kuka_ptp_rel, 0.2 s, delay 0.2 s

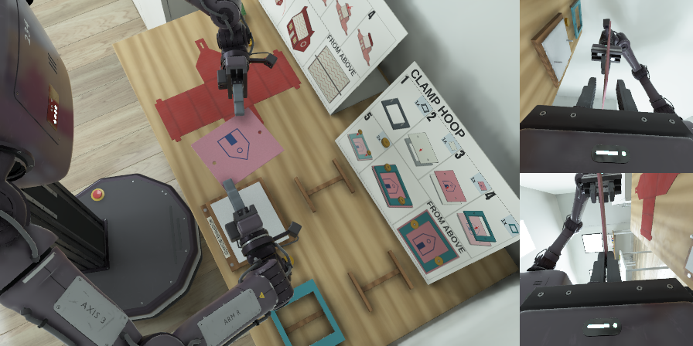R joints 49 46 -91 73 -36 72 -75, 390 -89 165, -28 96 -1, 0 -1 -100, 2. L joints 35 43 -66 70 -45 62 -79, 437 78 165, -7 -100 0, 0 0 100, 32. Torso joints 840. Base. Camera 381 -424 1134, 8 34 -94, 99 -16 2

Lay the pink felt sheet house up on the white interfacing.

R: GRIP(1.4)
L: PTP_REL {A1 -0.40, A2 0.11, A3 0.39, A4 0.26, A5 0.20, A6 -0.25, A7 0.16}
L: GRIP(0.3)
